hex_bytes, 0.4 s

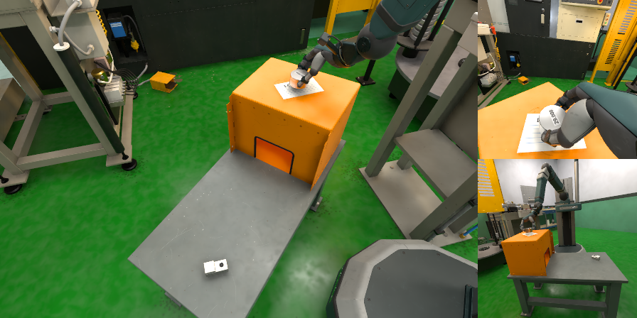R 163 431 670, -56 83 7, 14 1 99, 48, tips 15 15 124, 21 78 125, 4 78 125. Camera 722, -3 76 65, 100 4 0

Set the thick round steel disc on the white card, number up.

79580B8A58007F7808A94800800800800800800800800800
